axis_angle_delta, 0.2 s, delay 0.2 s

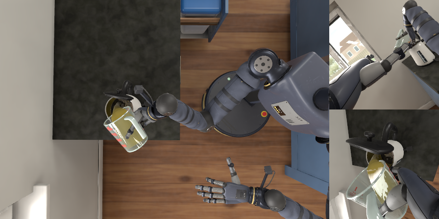R 613 -408 270, 97 2 -25, -23 -32 -92, 96, tips 12 -14 122, 22 109 120, 3 107 122, -15 103 120, -32 93 107. L 524 -29 255, 37 -49 -79, -48 63 -62, 45, tips 113 -53 58, 21 -74 125, 5 -153 102, -18 -145 97, -39 -126 81. Camera 476 -344 1181, -1 -2 -100, -71 70 0

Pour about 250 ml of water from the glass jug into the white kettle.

right position: -0.2 -0.1 0.3; rotation: 0.99 -0.17 0.00 3.3; gripper: 9.2; thumb: -0.1 2.8 0.6; index: 0.1 -1.3 0.3; middle: 0.1 -1.0 0.1; ring: 0.1 -1.1 0.2; little: 0.3 -0.7 0.2
left position: -0.1 0.1 0.0; gripper: 4.6; thumb: 0.0 0.1 -0.1; index: 0.0 0.0 0.0; middle: 0.0 0.0 0.0; ring: 0.0 0.0 0.0; little: 0.0 0.0 0.0
